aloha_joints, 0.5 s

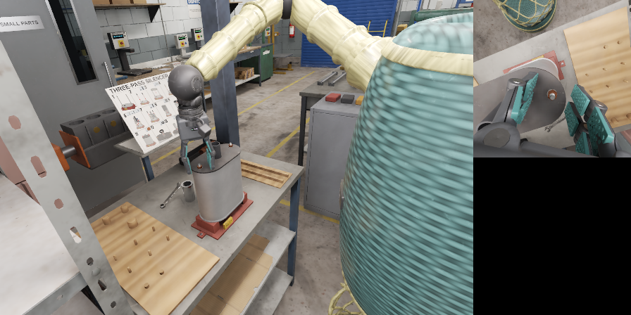R joints 127 43 54 126 -73 -67 -56, 580 -137 259, 0 1 -100, 80 60 0, 55. Torso joints 749. Base. Camera 240 414 627, 32 -81 -49, -94 -33 -7
[2.218, 0.745, 0.936, 2.201, -1.270, -1.178, -0.971, 0.49, 0.749, 0.000, 0.000, 0.000]

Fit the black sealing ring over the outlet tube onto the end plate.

[2.231, 0.753, 0.957, 2.196, -1.246, -1.205, -0.981, 0.58, 0.748, 0.000, 0.000, 0.000]
